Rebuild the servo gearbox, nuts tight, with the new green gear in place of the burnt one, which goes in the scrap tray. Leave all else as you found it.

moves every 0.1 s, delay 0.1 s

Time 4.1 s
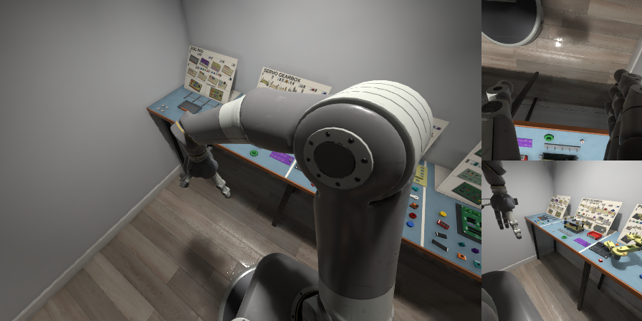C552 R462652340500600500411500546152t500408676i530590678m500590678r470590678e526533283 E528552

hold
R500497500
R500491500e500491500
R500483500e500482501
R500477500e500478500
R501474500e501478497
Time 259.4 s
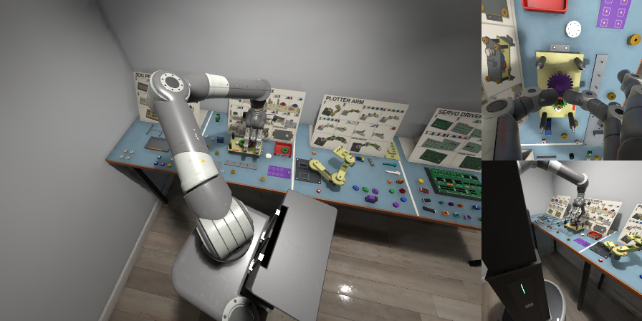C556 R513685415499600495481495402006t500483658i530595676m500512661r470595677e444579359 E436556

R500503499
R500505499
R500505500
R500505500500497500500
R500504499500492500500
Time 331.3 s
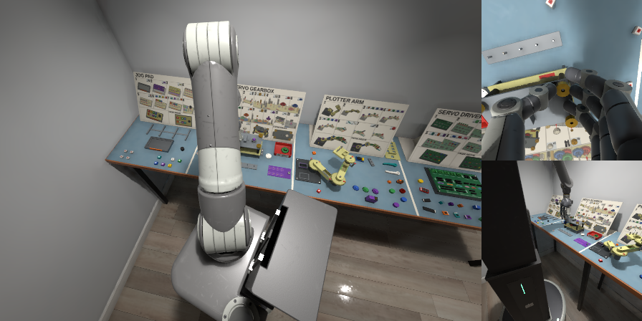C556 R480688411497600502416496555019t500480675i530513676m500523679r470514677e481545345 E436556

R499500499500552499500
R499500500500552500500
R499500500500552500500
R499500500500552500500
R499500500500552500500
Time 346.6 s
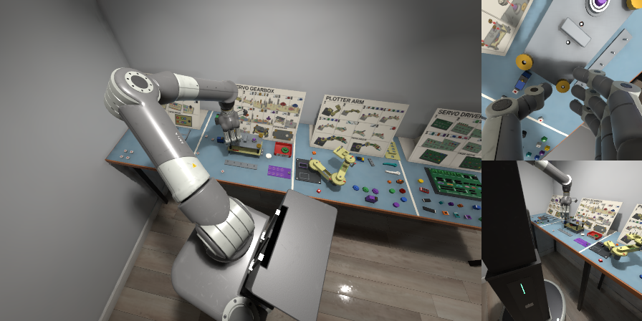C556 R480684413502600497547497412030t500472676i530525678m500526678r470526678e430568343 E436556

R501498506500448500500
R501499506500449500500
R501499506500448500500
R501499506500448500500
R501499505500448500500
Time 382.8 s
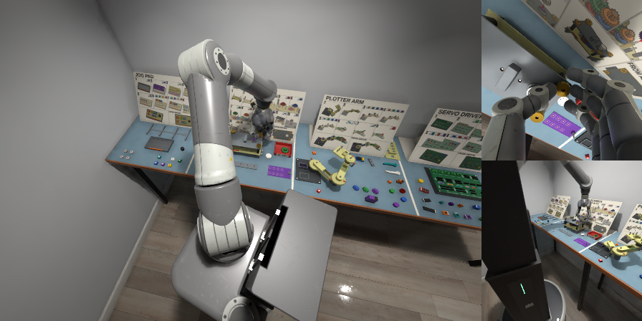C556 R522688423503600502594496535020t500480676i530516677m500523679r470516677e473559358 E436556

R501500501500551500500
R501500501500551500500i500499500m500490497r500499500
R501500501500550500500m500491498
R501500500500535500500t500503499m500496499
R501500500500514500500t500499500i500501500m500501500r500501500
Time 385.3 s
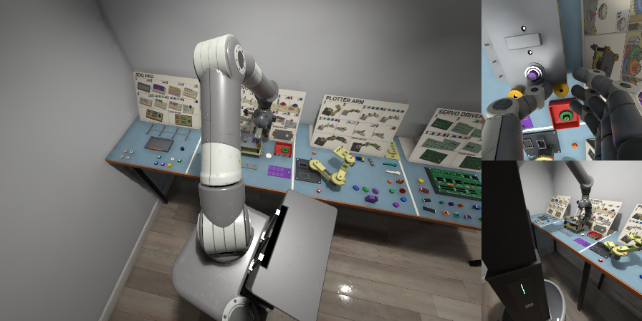C556 R523688423501600504527496596029t500473676i530525678m500526678r470525678e483555355 E436556

R500499500500449500500
R501500498500450500500t500501500i500498500m500499500r500497500
R501500498500465500500t500505500i500495500m500495500r500494500
R501500499500486500500i500495500
Rt500505500i500495500m500495500r500494500
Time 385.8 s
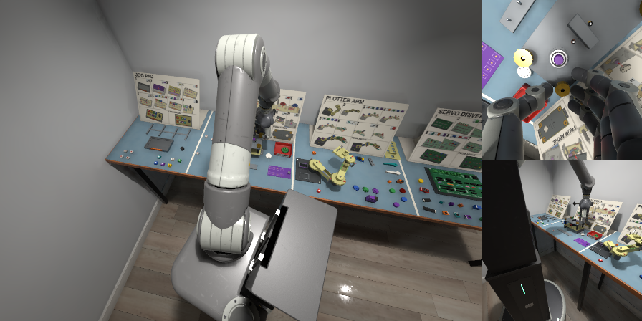C556 R523688422499600503449496586025t500475676i530522678m500524678r470522679e495552353 E436556

Rt500505500i500495500m500500499
Rt500502499i500499499m500499499r500499499
Rt500504498i500498499m500496499r500498499
Rt500507497i500498498m500493498r500497498
Ri500497499
R499499500500516500500t500508497m500493498r500497499
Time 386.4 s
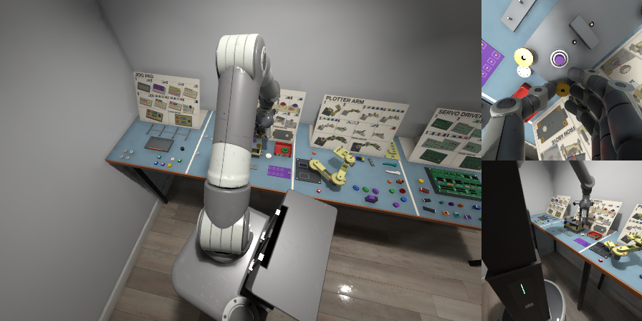C556 R523688422498600503449496586020t500479675i530517677m500523678r470516677e496552352 E436556

R499499500500537500500i500498500
R498500500500548500500t500507498
R498500500500551500500r500499500
R499499500500551500500
R499500501500551500500i500499500m500492498r500499500
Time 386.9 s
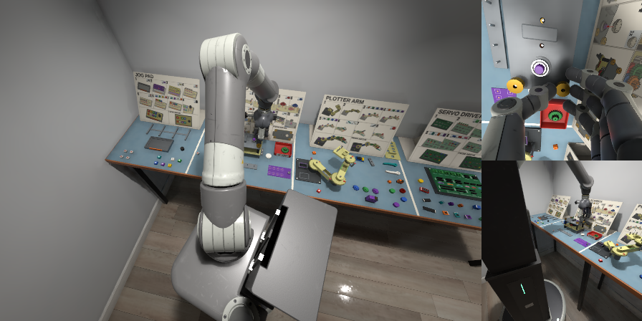C556 R523688422501600503523496597020t500480675i530514677m500523678r470513676e487554354 E436556

R499500501500551500500t500507498
R499500501500551500500
R500500501500551500500r500499500
R500500501500551500500t500508497m500491498
R500500501500551499500i500499500e474518508
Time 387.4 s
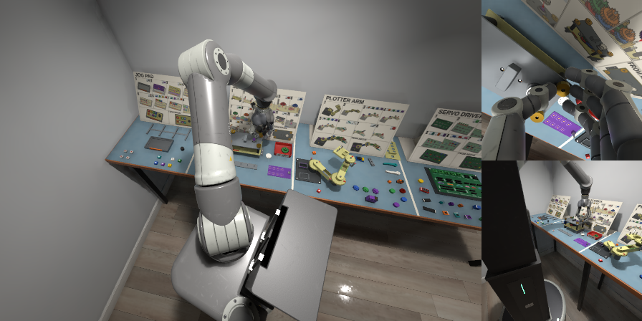C556 R522688423503600501594497535020t500480675i530514677m500523678r470512676e473559358 E436556

R500500501500551499500
R501500501500550500500
R501500501500550500500t500507498
R501500501500535500500t500503499m500496499
R501500500500514500500t500499500i500501500m500501500
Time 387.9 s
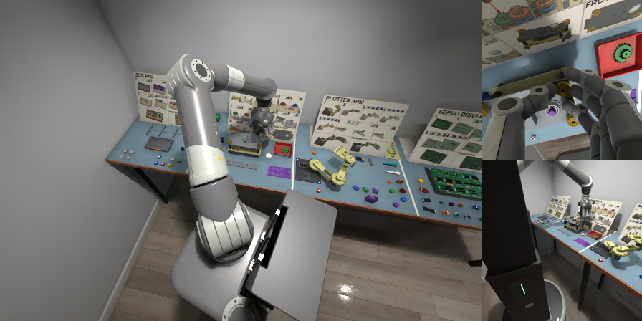C556 R522688423503600498583496444019t500480675i530513677m500523679r470512676e461570362 E436556

Rt500498500i500502500m500502500r500502500
Rt500497500i500504500m500503500r500504500
R500500500t500496500i500505500m500504500r500505500
Rt500495500i500509501r500509501
Ri500508501m500500499r500509501
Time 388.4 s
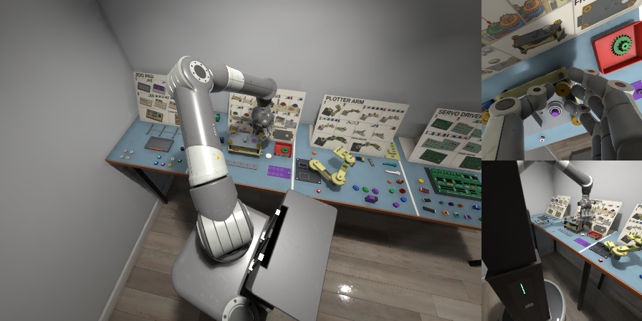C556 R522688423503600498579496439027t500476676i530517677m500527679r470516676e460571362 E436556

Ri500506501
Ri500504501r500504501
Rm500499500r500502501
hold
Rr500501500
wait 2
R501500499500479500500
R502500498500457500500
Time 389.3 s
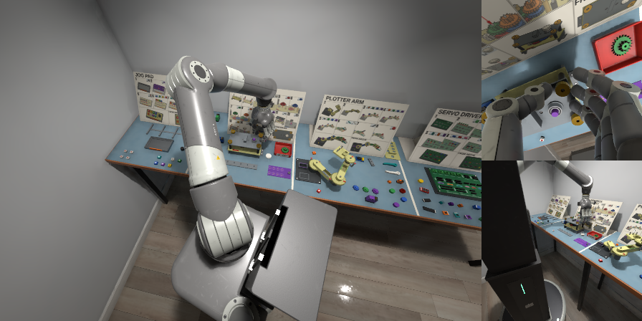C556 R522688423503600498579497439029t500473676i530525678m500525678r470525678e460571362 E436556

R502499499500449500500
R500499499500449500500
R499500500500449500500
R500500500500449500500
R501499500500449500500
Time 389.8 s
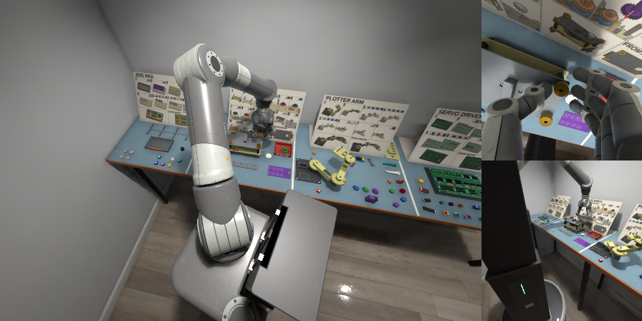C556 R523688423504600501596496527029t500473676i530525678m500525678r470525678e471561359 E436556

R500499500500449500500
R499500499500450500500
R500500499500450500500
R500499500500449501500
R500499500500449501500
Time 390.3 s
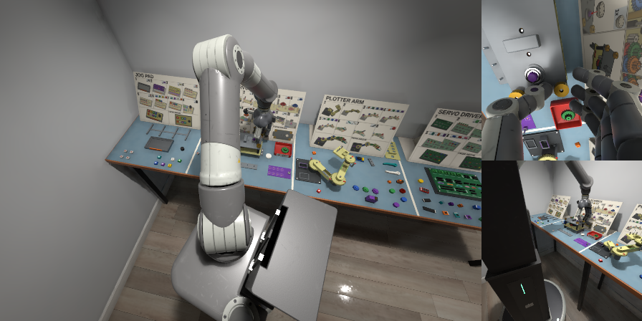C556 R523688423502600504531496595029t500473676i530525678m500525678r470525678e484555355 E436556

R501499499500449500500
R501500498500453500500t500504500i500496500m500496500r500496500
R501500499500471500500t500505500i500495500m500495500r500495500
Ri500495500m500495500
Rt500505500i500495500m500499500r500495500
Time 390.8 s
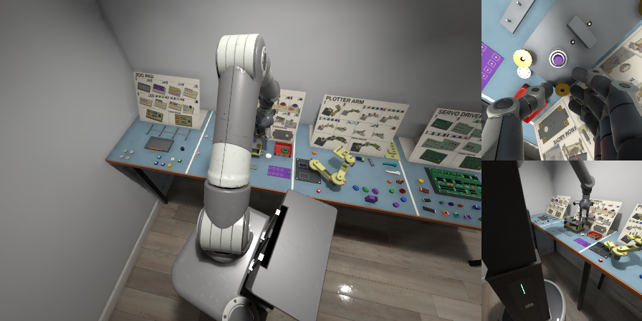C556 R523688423498600503449496586025t500475676i530522678m500523678r470522678e496552352 E436556

Rt500505500i500496500r500496500
R500500499t500503499i500499500m500497499r500499500
Rt500505498i500499499m500494498r500499499
Rt500507497i500498499m500492498r500498499
R499500500500503500500
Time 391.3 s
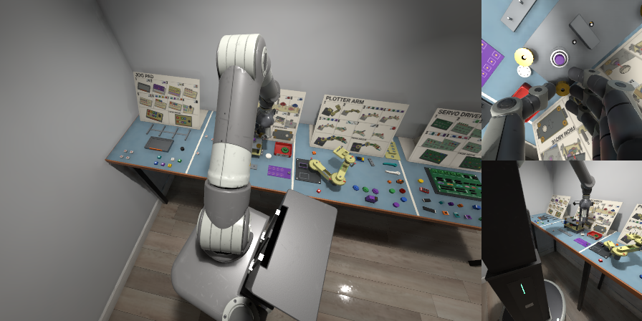C556 R523688422498600503449496586020t500479676i530518678m500523678r470518677e496552352 E436556

R499500500500522500500t500508497i500497499m500491498r500497499
R499500500500541500500i500497499
R498500500500550500500e473505506
R498500500500551500500
R499500500500551500500
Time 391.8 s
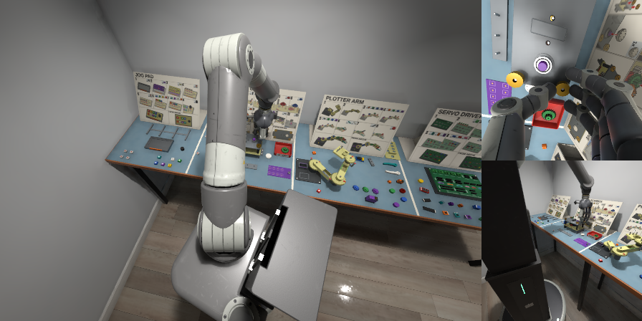C556 R523688422500600504509496600019t500479675i530514677m500522679r470515676e488553354 E436556

R499500501500551500500
R499500501500551500500
R499500501500551500500
R499500501500551500500
R500500501500551500500
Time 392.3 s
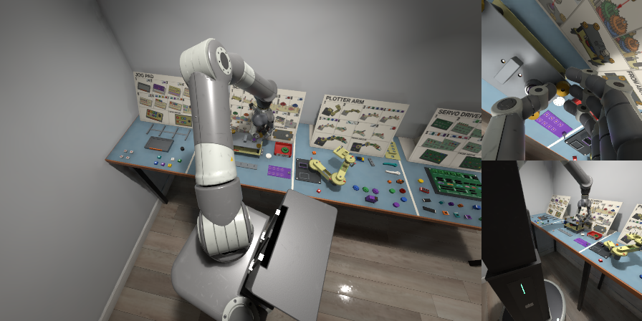C556 R522688423503600502588497547019t500480675i530514676m500522679r470515676e475558357 E436556

R500500501500551500500
R500500501500550500500
R500500501500550500500
R501500501500547500500t500506498m500493498
R501500501500529500500t500502499m500497499
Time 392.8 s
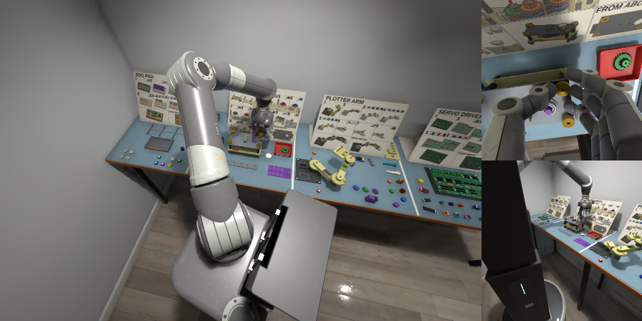C556 R522688423503600499588497454019t500480675i530514676m500522679r470515676e463568361 E436556

R501500500500510500500t500499500i500501500m500501500r500501500
Rt500497500i500503500m500502500r500503500
Rt500496500i500504500m500503500r500504500
Rt500496500i500505500m500504500r500505500
Rm500503500
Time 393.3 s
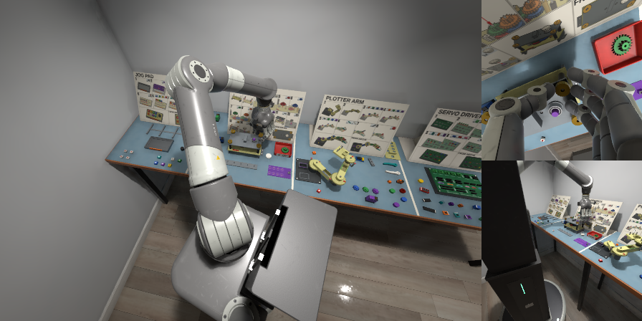C556 R523688423503600498579497439025t500477675i530517676m500525679r470518676e460571362 E436556

Rt500497500i500506501m500501499r500505501
R499500500500496500500i500505501m500499499r500505501
R500500499500478500500i500505501
R502500498500459500500i500503501m500499500r500503501
R502499499500451500500
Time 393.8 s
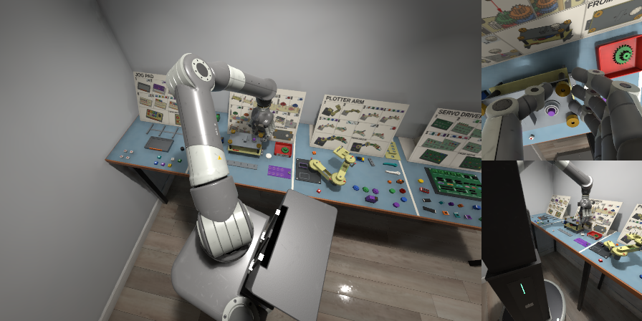C556 R523688423503600499591497459030t500473675i530524677m500526678r470524677e462569361 E436556

R501499500500449499500
R500500500500448499500
R499500499500449500500
R500499500500450500500
R500499500500449500500
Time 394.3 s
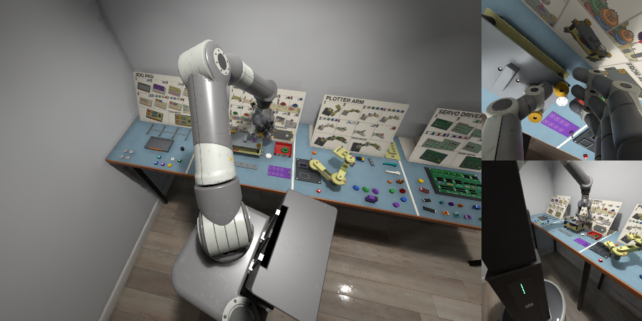C556 R523688423503600502584496553029t500473675i530525678m500526678r470525678e473560358 E436556

R500500500500449500500
R500500499500449500500
R500499500500449500500
R500499500500450500500t500503501i500496500m500495500r500496500
R501500499499450500500t500504501i500495500r500495500
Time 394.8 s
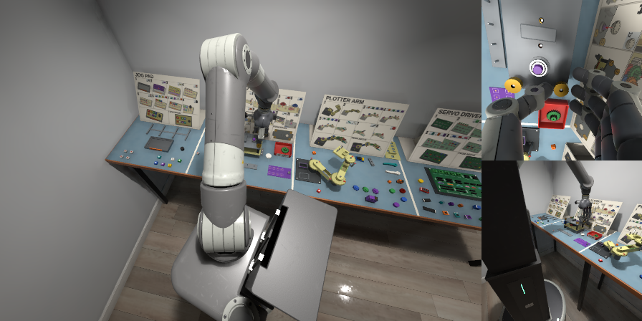C556 R523688423500600504501496600029t500473675i530525678m500526678r470525678e487554354 E436556

R501500498499453500500m500494500
R501500499500471500500t500505500i500495500m500494500r500495500
Rt500501499i500499500m500499499r500500499
R499500499500499500500t500504498i500499499m500497498r500499499
Rt500507497i500498499m500494498r500498499
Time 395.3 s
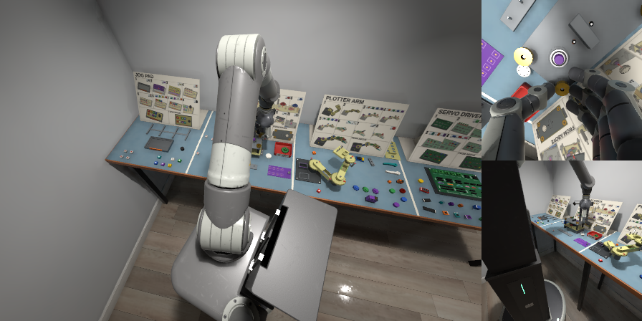C556 R523688423499600503449497586022t500477676i530519678m500522679r470519677e496552353 E436556

R500500499500504501500t500509497i500497499m500493498r500497499
R499499499500522501500
R499499499500541500500m500492498r500498500
R498500500500550500500t500507498i500498500r500498500e472504506
R498500500500551500500m500491497
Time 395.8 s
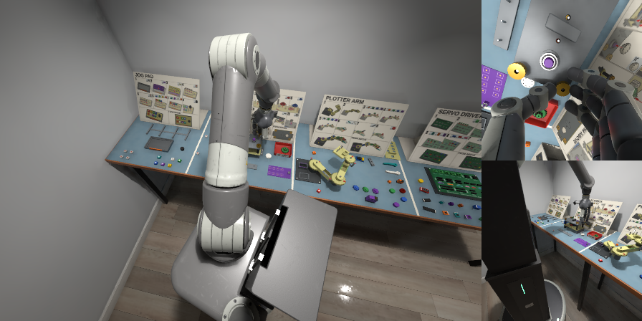C556 R523688422499600504489496599020t500480675i530516677m500523679r470517677e492553353 E436556

R499500501500551500500
R499500501500551500500t500507498m500490497r500499500
R499500501500551500500
R499500501500551500500
R499500501500551500500
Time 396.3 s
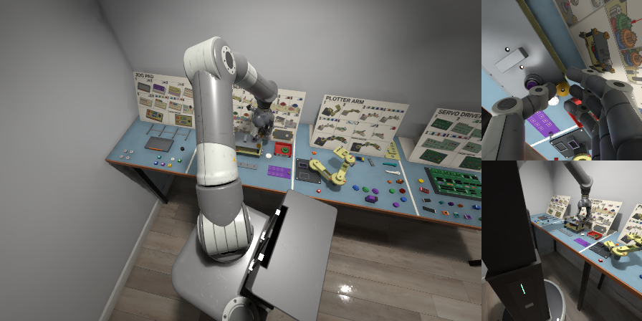C556 R522688422502600503577497564019t500480675i530515677m500522679r470515677e477557357 E436556

R500500501500551499500
R500500501499551500500
R500500501500551500500
R501500501500551500500
R501500501500547500500t500506498i500499500m500492498
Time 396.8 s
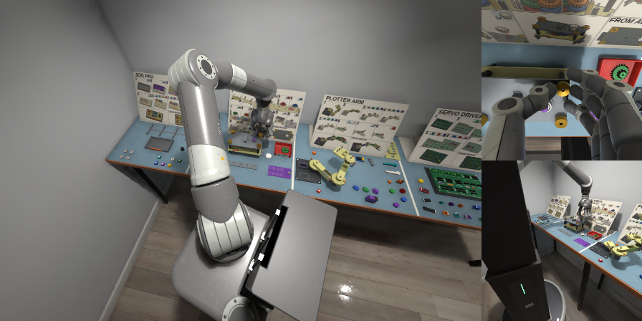C556 R522688423503600499596497471019t500480675i530515677m500522679r470515677e464566360 E436556

R501500501500529500500t500502499m500497499
Rt500499500i500501500m500501500r500501500
Rt500498500i500503500m500502500r500503500
R500500500t500497500i500505500m500503500r500504500
Rt500496500i500505500m500504500r500505500
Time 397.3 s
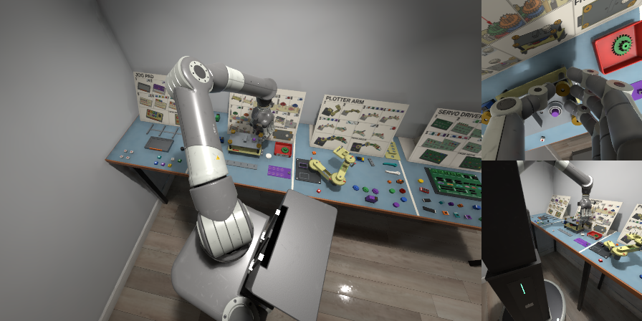C556 R522688423503600498579497439023t500478676i530516677m500524679r470516677e460571362 E436556

Rt500495500i500507501m500503500r500506501
Ri500506501m500500499r500506501
Ri500505501
Rr500503501
R500500500500497500500
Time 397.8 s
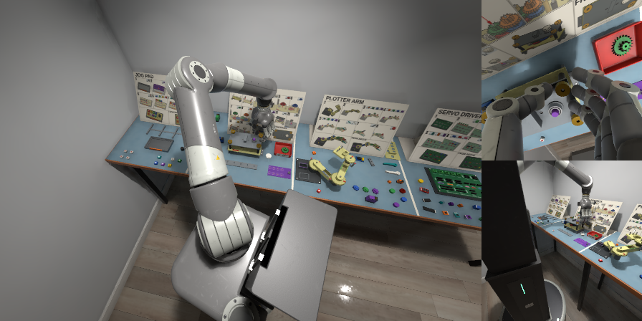C556 R522688423503600498579497439030t500473676i530524678m500526678r470524677e460571362 E436556

R501500499500479500500
R502500498500459500500
R502499498500450500500
R500499499500449499500
R500500500500449499500
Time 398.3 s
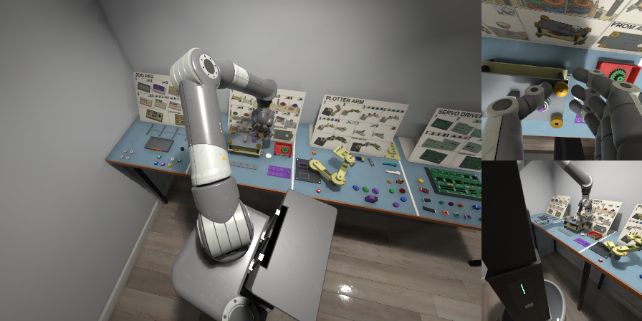C556 R523688423503600500600497497030t500473676i530525678m500526678r470525678e466565360 E436556

R500500500500449500500
R501499500500449500500
R500499500500449500500
R499500499500449500500
R500500499500449500500
